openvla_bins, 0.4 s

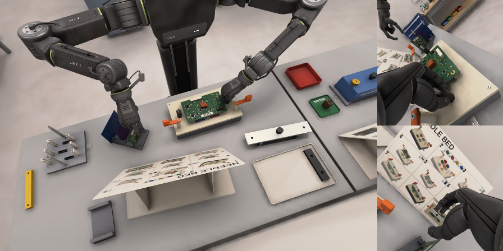R -176 -4 696, 7 46 88, 30 83 -46, 36, tips 13 15 105, 20 64 105, 6 64 105, -9 34 55, -18 33 50. L 170 -125 848, 5 45 89, 95 -29 9, 14, tips 12 -24 104, 20 -49 106, 5 -52 105, -8 -36 47, -18 -35 43. Base. Camera 794, -7 -46 -89

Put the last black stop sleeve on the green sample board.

128 128 128 128 128 128 114 128 128 128 128 128 128 128 128 128 128 128 128 128 128 128 128 128 128 128 128 128 63 127 137 129 129 124 129 128 122 129 128 128 128 128 128 128 128 128 128
